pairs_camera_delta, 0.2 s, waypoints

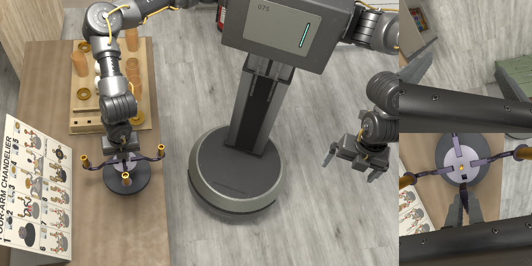R -246 81 1316, -7 51 86, 98 -15 16, 11. L 388 96 1061, -7 53 85, 94 32 -13, 110. Base. Camera 1369, 6 -53 -85

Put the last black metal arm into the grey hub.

R: position x=-3 y=+20 z=+31 rotation rx=-0.4 ry=+0.0 rz=-0.2 grip=-11 | L: position x=-1 y=+0 z=+0 rotation rx=+0.0 ry=+0.1 rz=+0.0 | base forward=+0 left=+0 turn_left=+0.0
